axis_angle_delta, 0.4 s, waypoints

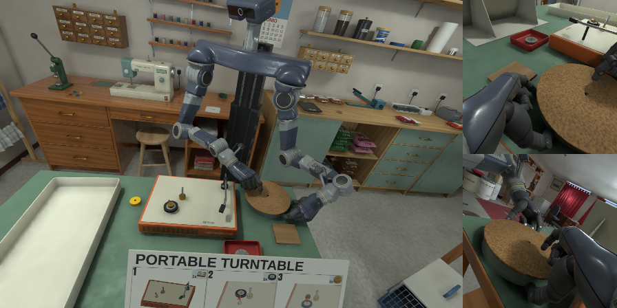R 342 204 30, 11 52 -85, 42 75 51, 43, tips 14 7 119, 15 86 120, 7 43 74, -10 41 66, -21 39 59. L 363 354 10, -13 -64 -76, -98 20 0, 43, tips 14 -7 119, 15 -86 119, 7 -44 74, -10 -40 66, -21 -39 60. Base. Camera 1001 256 634, -80 -21 -56, -35 93 14

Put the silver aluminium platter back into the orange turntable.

right position: 0.2 0.9 0.0; rotation: 0.64 -0.57 -0.51 0.1; gripper: 3.2; thumb: 0.0 0.1 0.0; middle: 0.0 0.0 0.0; little: 0.0 0.0 0.0
left position: -0.3 -1.0 -0.1; rotation: 0.50 -0.47 0.73 0.3; gripper: 4.3; thumb: 0.1 -0.1 0.0; index: 0.0 0.0 0.0; middle: 0.0 0.0 0.0; little: 0.0 0.0 0.0
base: 0.0 0.0 0.0
